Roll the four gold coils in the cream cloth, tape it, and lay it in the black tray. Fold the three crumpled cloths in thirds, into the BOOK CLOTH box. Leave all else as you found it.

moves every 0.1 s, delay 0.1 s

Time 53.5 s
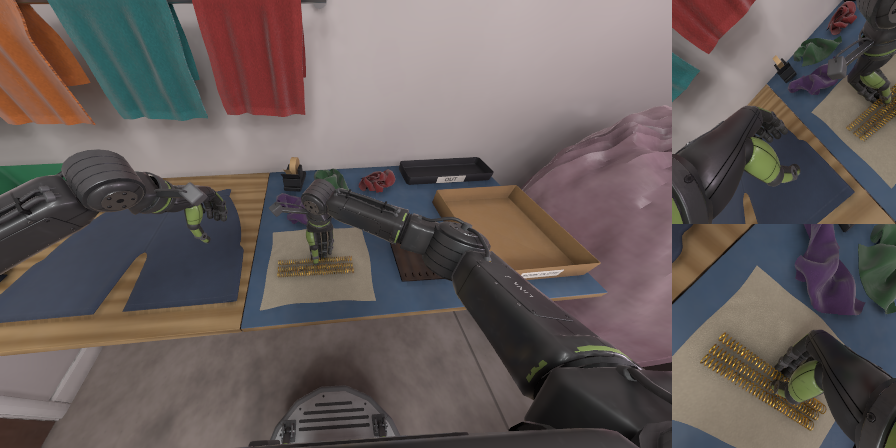C546 R492636346503587451488549586011t515526625i521553626m504552626r488551622l472549609e560581309 L436592336500600500488500401052t515487624i521420625m504420625r488419622l473417609e378558260 E497546

Ri500493498m501495498
R501499499500500500500t500510498i500498499m501500499r500504500l499504501
Rt500505499i500507500m500509499r499509501l499512501
R501498499t500501499i500508499m500513499r499519502l500518500
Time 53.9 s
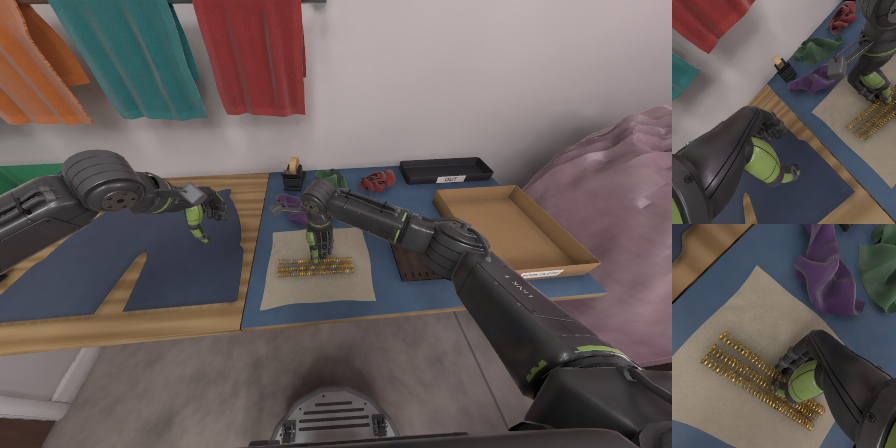C546 R492636346503587451488549586011t515526625i521553626m504552626r488551622l472550609e560581309 L436592336500600500488500401052t515487624i521420625m504420625r488419622l473417609e378558260 E497546

R501497499t500500499i500513500r500513500
R501496500i500513500m500513500e499495502
R501495500t500499500i500511500m500511500r501505499l501504500
R501491501i500508500m501509500r500502499
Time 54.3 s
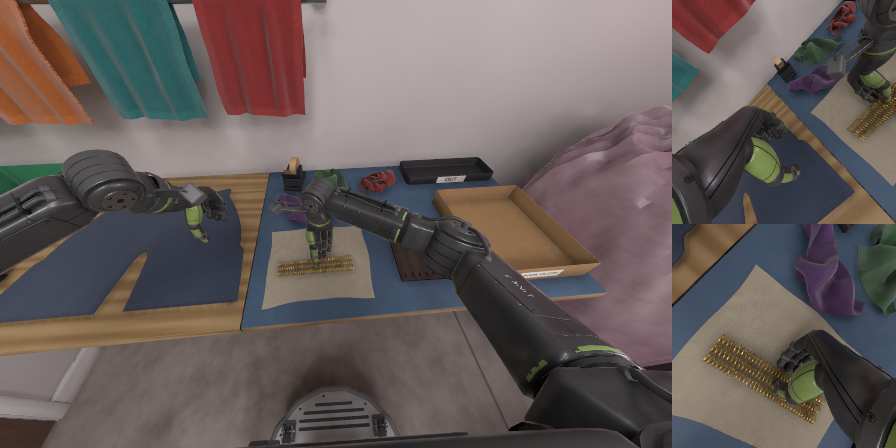C546 R492635346503587451488549586022t515527624i521564625m504564625r487566622l472567609e560581309 L436592336500600500488500401052t515487624i521420625m504420625r488419622l473417609e378559260 E497546

R501486501m501505501r500501500
R501483501i500499501m500499501
R503483500500499500500i500496501m499496501
R509485500502496500500i500496500
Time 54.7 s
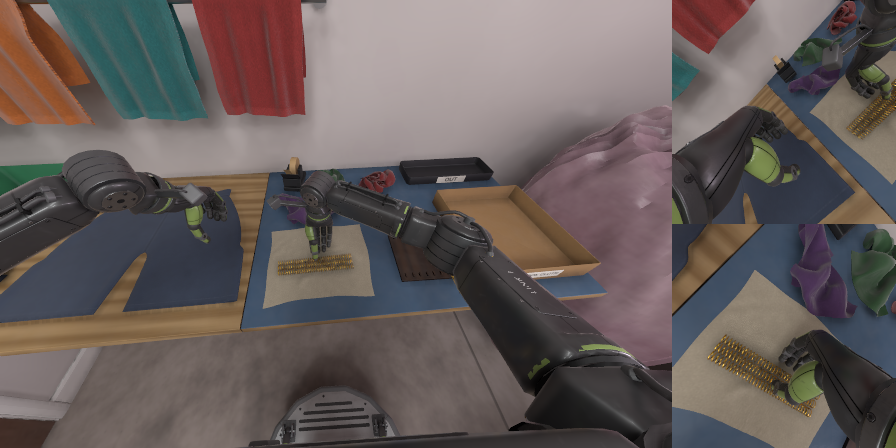C546 R492630346503587451488549586030t515526624i521572625m505572625r488568622l473569609e560578310 L436593336500600500488500401052t515487624i521420625m504420625r488419622l473417609e378559260 E497546

R517486500504493500500m500497500
R527488500507489500500
R535489501508486501500
R538492501508485501500
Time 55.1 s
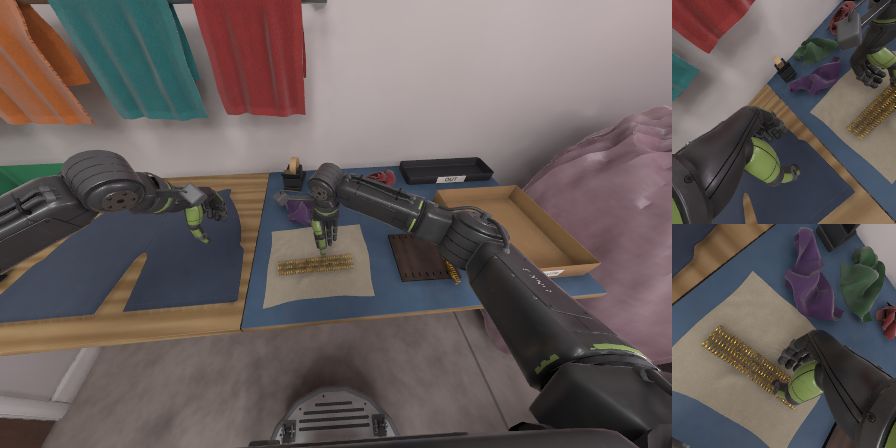C546 R499625347508590457479544587026t515526624i521567625m504568626r488568622l473569609e568576310 L436593336500600500488500401052t515487624i521420625m504420625r488419622l473417609e378558260 E497546

R537494500508484501500e540496492
R533497500507485502500e537495491
R530498500505486503500e533499489
R528499500504486503500
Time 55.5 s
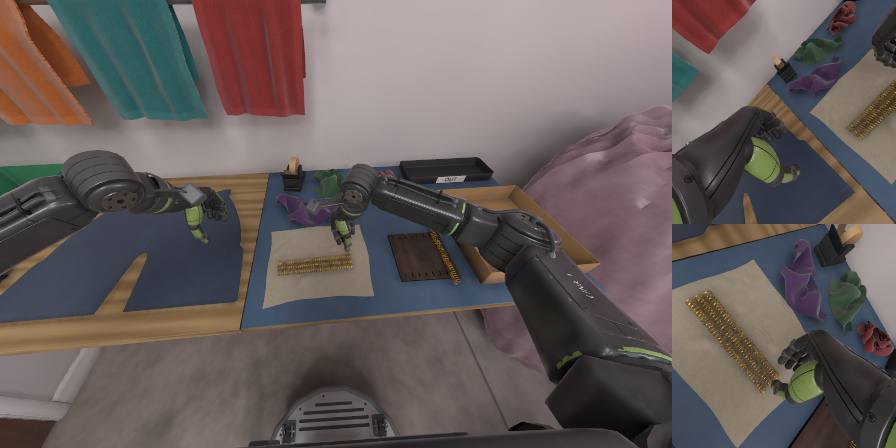C546 R514623348515594470458533585026t515526624i521568625m504567626r488568622l473569609e585575307 L435593336500600500488500401052t515487624i521420625m504420625r488419622l473417609e377559260 E497546

R528499500503486503500
R527499500503487503500
R528499500504486503500
R527499500504486503500
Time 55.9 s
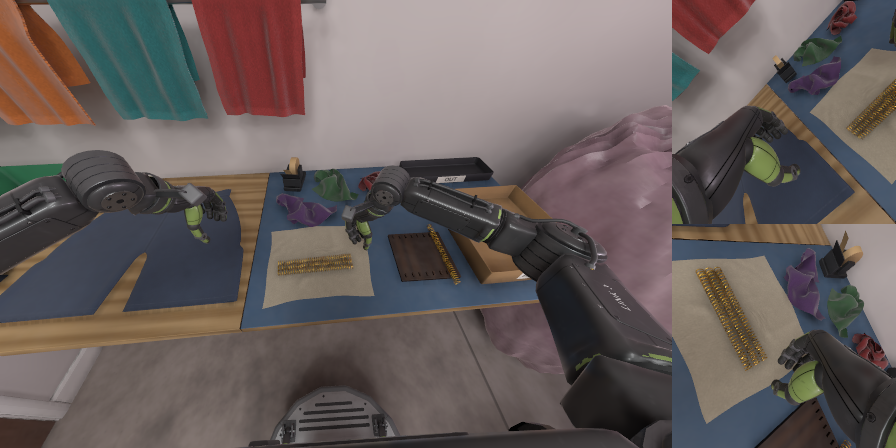C546 R526623348516596479441527576026t515526624i521568625m504567626r488568622l473569609e598575301 L435593336500600500488500401052t515487624i521420625m504420625r488419622l473417609e377559260 E497546

R527499500503486504500
R526499499502485504500
R526499500503485504500
R527499500503486504500
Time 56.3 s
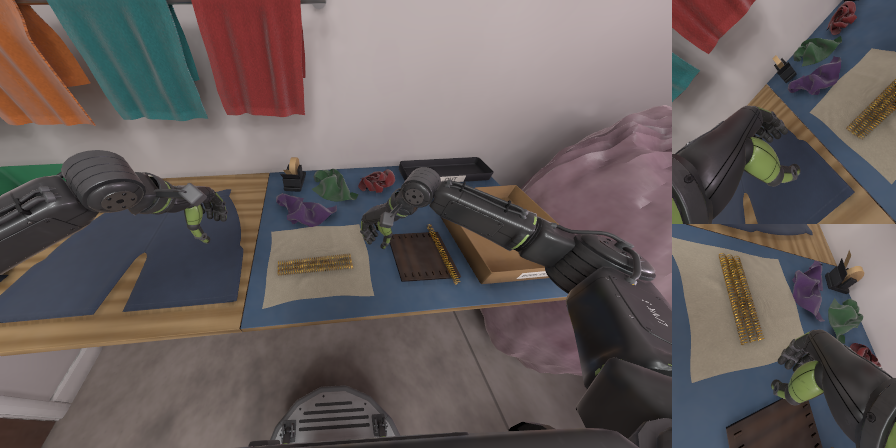C546 R537623348515598487424520562026t515526624i521568625m504567626r488568622l473569609e608575294 L435593336500600500488500401052t515487624i521420625m504420625r488419622l473417609e377559260 E497546

R527500500502486503500
R527499501502485503500
R527499500502485504500
R528499500502485504500
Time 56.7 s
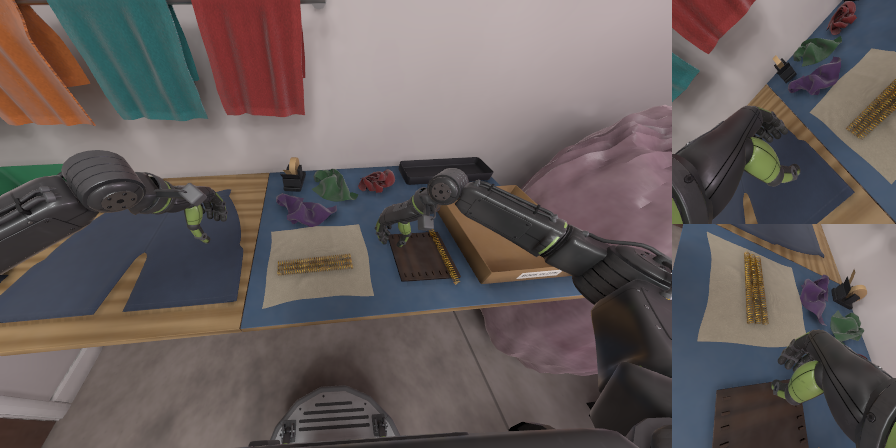C546 R548623349512599494412513545026t515526624i521568625m504567626r488568622l473569609e614575288 L435593336500600500488500401052t515487624i521420625m504420625r488419622l473417609e377559260 E497546

R528499500501486503500e508496493
R528499500501486503500
R529500501501486503500
R530501500500486502500
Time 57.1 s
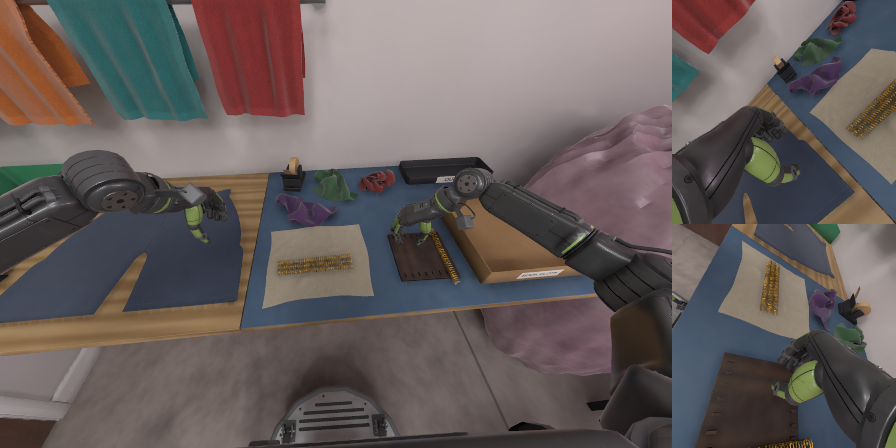C546 R560623350507600498403507525026t515526624i521568625m504567626r488568622l473569609e619574284 L435592336500600500488500401052t515487624i521420625m504420625r488419622l473417609e377559260 E497546

R531502500500486502500
R530504501500486503500
R528507501500487502500
R525508501500489502500
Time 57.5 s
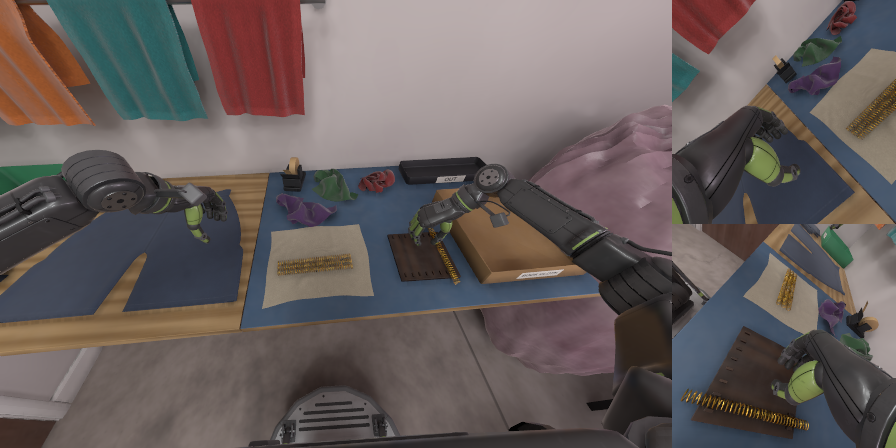C546 R573624350503600499400503504026t515526624i521568625m504567626r488568622l473569609e619574283 L435592336500600500488500401052t515487624i521420625m504420625r488419622l473417609e377559260 E497546

R522508500500491502500
R518507500500493501500
R514505500500495500500
R509503500500497500500
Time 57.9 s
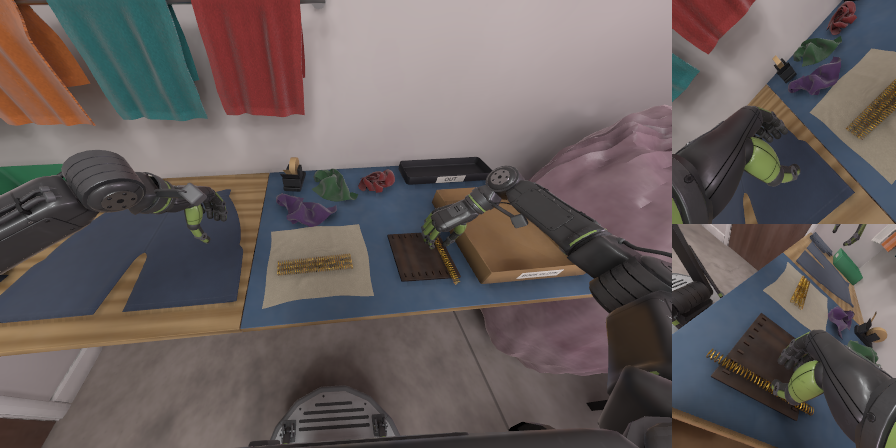C546 R583628351500600500400500490026t515526624i521568625m504567626r488568622l473569609e617575285 L435592336500600500488500401052t515487624i521420625m504420625r488419622l473417609e377559260 E497546

R505501499500498500500
hold
R501499499
hold
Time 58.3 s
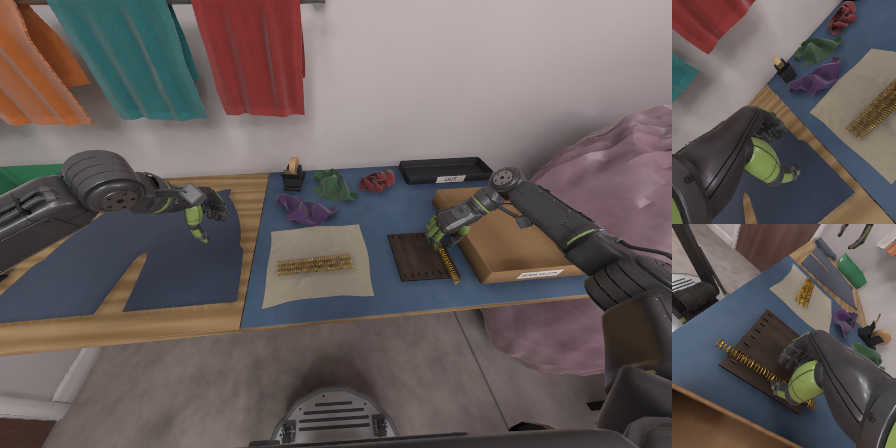C546 R586629351500600499401500487026t515526624i521568625m504567626r488568622l473569609e617576285 L435592336500600500488500401052t515487624i521420625m504420625r488419622l473417609e377559260 E497546

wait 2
R499501499
R499503499
R500504499
R500504499501500500500
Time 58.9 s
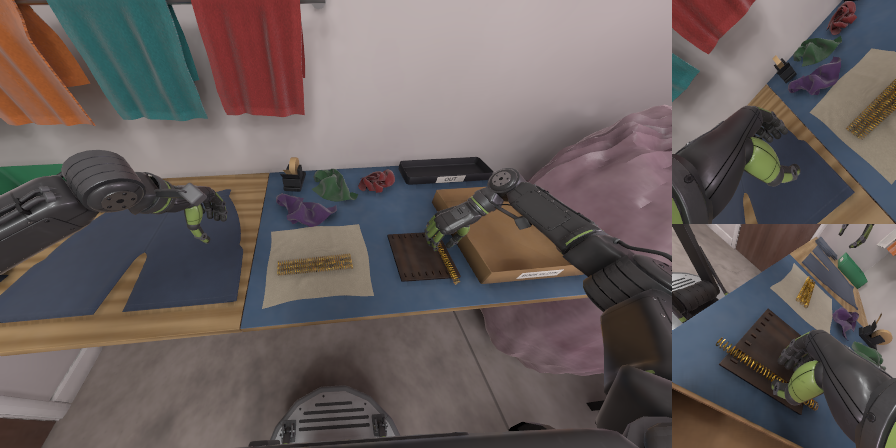C546 R586630351500600499401500487026t515526624i521568625m504567626r488568622l473569609e616576285 L435592336500600500488500401052t515487624i521420625m504420625r488419622l473417609e377559260 E497546

R500505498
R500505498
R500504499
R499504499
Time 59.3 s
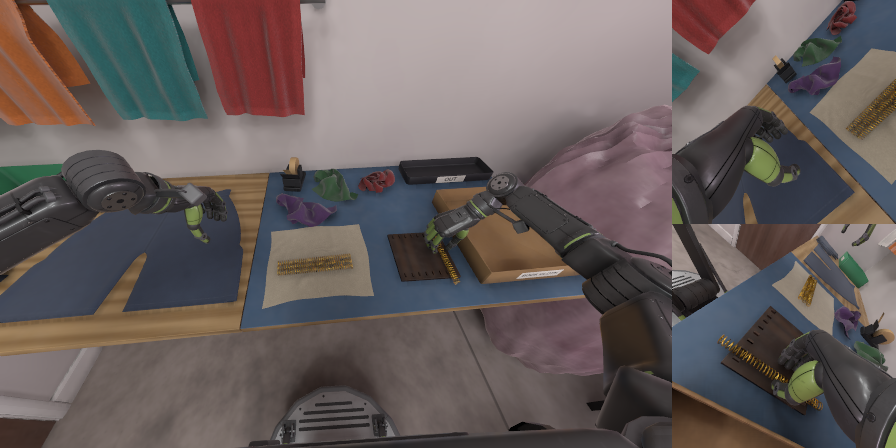C546 R586632351500600500401500487026t515526624i521568625m504567626r488568622l473569609e616577285 L435592336500600500488500401052t515487624i521420625m504420625r488419622l473417609e377559260 E497546

R499504499
R500503499
hold
hold
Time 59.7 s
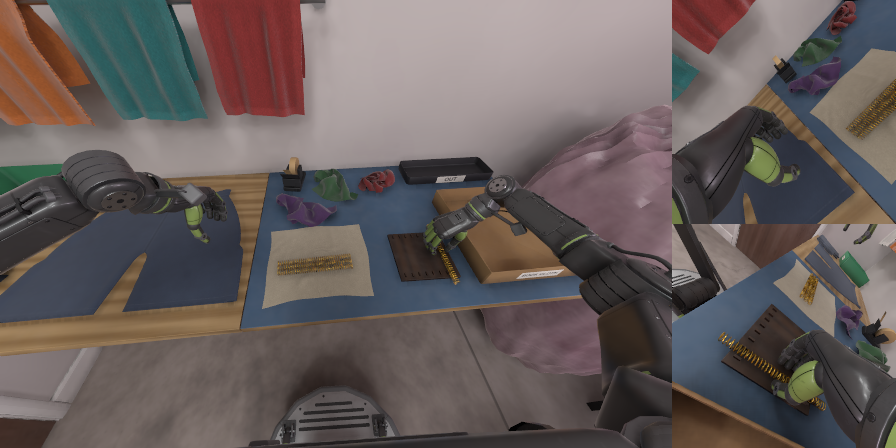C546 R586634351500600500401500487026t515526624i521568625m504567626r488568622l473569609e616578285 L435592336500600500488500401052t515487624i521420625m504420625r488419622l473417609e377559260 E497546

hold
Rt500503500i500496500m500495500r500494500l500495500
hold
Rt500499500i500496500m500494500r500494500l500495500
Ri500495500m500494500r500494500l500494500
Rm500494500r500494500l500494500
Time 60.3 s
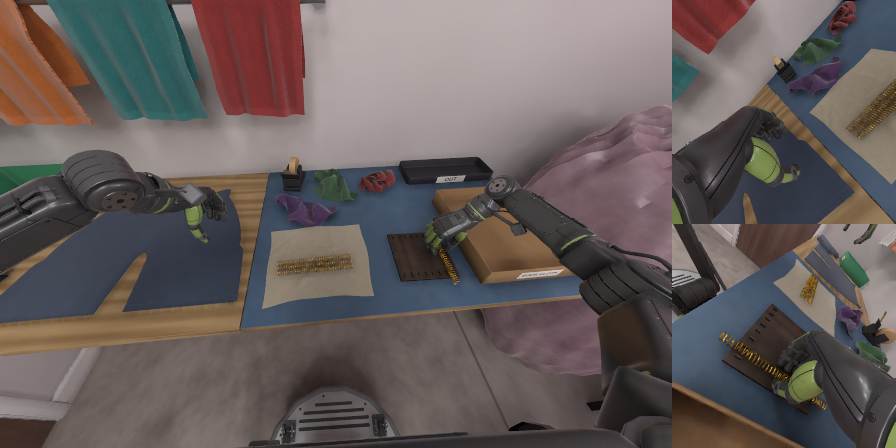C546 R586634351500600500401500487020t515528624i521564625m504562626r488562622l472565609e616578285 L435592336500600500488500401052t515487624i521420625m504420625r488419622l473417609e377559260 E497546

Ri500495500m500494499r500494500l500494500
Ri500495500m500494499r500494500l500494500
Ri500495500m500495500r500494500l500494500
Ri500495500m500501500
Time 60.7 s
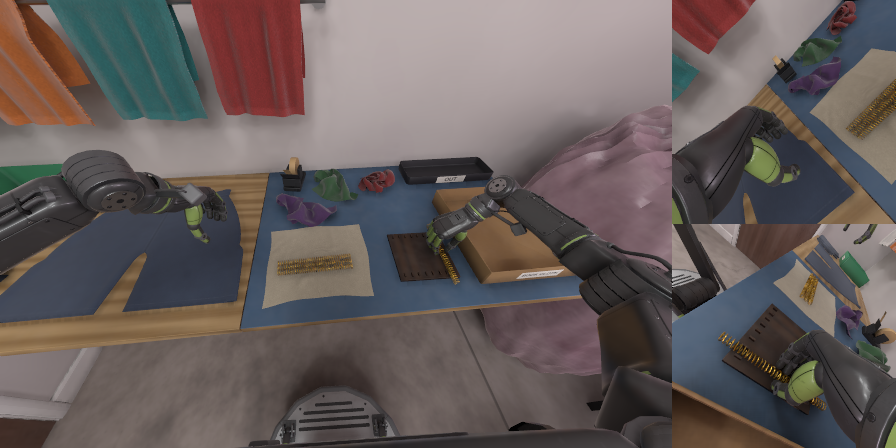C546 R586634351500600500401500487016t515526624i521558625m504555625r488555622l472557610e616578285 L435592336500600500488500401052t515487624i521420625m504420625r488419622l473417609e377559260 E497546

Ri500495500m500502500
Rt500504500i500499500m500499500l500497500
Rt500508499i500498499m500496500r500498499
Rt501511498i500497498m500495499
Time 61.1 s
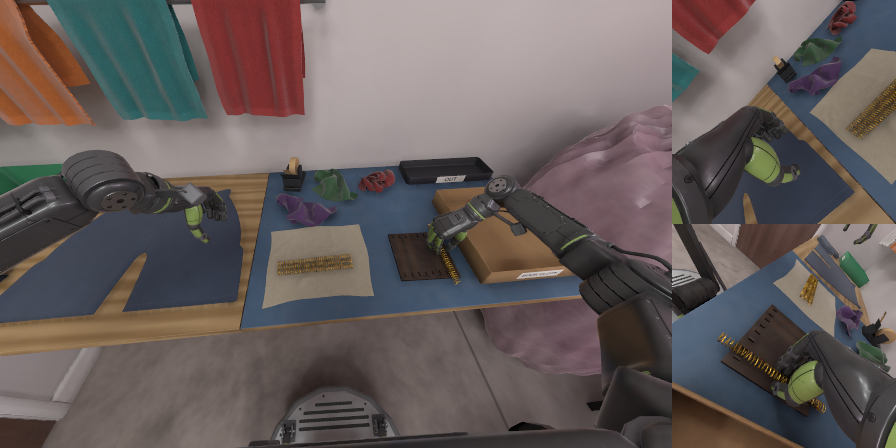C546 R586634351500600500401500487015t515525624i521554626m504555626r487551622l472553610e616578285 L435592336500600500488500401052t515487624i521420625m504420625r488419622l473417609e377559260 E497546

Ri500496498r500497499
Rt500511498i500494498m500495498l501498500
hold
Rr501497499
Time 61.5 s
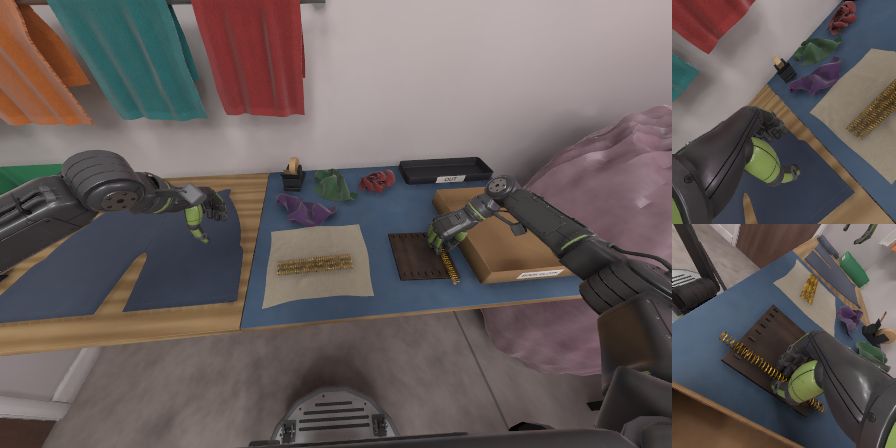C546 R586634351500600500401500487012t515527624i521554625m504553626r487551622l472550610e616578285 L435592336500600500488500401052t515487624i521420625m504420625r488419622l473417609e377559260 E497546

hold
hold
hold
hold
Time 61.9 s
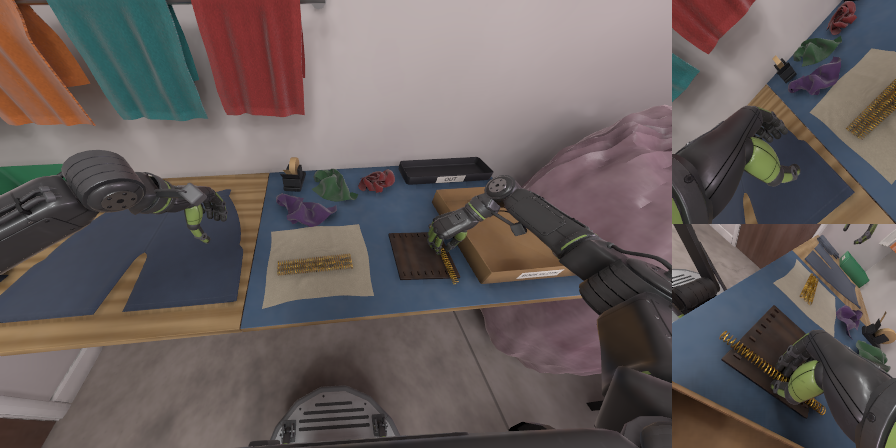C546 R586634351500600500401500487012t515526625i521554625m503552626r487550622l473549610e616578285 L435592336500600500488500401052t515487624i521420625m504420625r488419622l473417609e377559260 E497546

hold
R500497499
R500494499
R499489499e502493501
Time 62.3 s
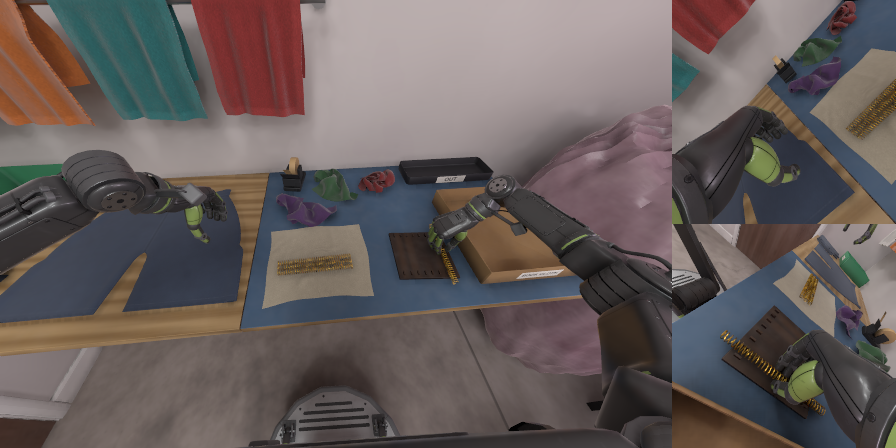C546 R586634351500600500401500487012t516526625i521554625m503552626r488550622l473549610e616578285 L435592336500600500488500401052t515487624i521420625m504420625r488419622l473417609e377559260 E497546

R498486499
R497484499
R493484499500501500500
R485483499500503500500
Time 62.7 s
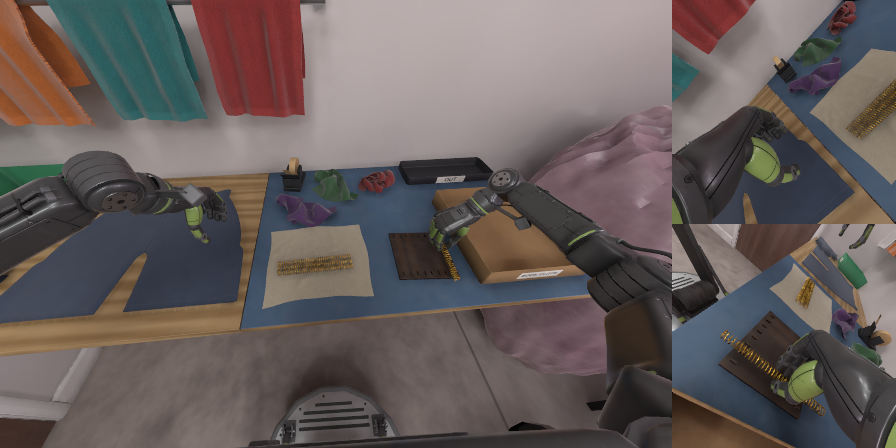C546 R585629350500600500401500487012t516526625i521554625m503552626r488550622l473549610e617575285 L435593336500600500488500401052t515487624i521420625m504420625r488419622l473417609e377559260 E497546

R476483498500506499500
R467484497500510498500
R460486497500512497500
R460491497500513497500
